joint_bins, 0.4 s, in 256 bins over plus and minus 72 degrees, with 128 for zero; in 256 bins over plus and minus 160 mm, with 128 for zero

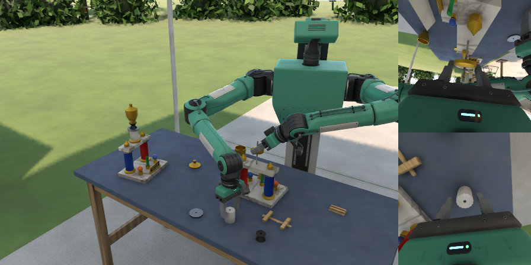R joints 82 35 -94 76 -95 79 -18, 695 -233 46, 1 0 -100, 86 -51 1, 60. L joints 100 15 -103 95 133 -41 130, 505 -165 230, -24 -70 -67, 94 -33 0, 53. Torso joints 538. Base. Camera 1740 16 869, -86 -30 -42, -32 95 -3

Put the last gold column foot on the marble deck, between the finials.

127 128 128 127 127 127 128 138 121 127 124 127 124 133 124 100 128 128 128 128
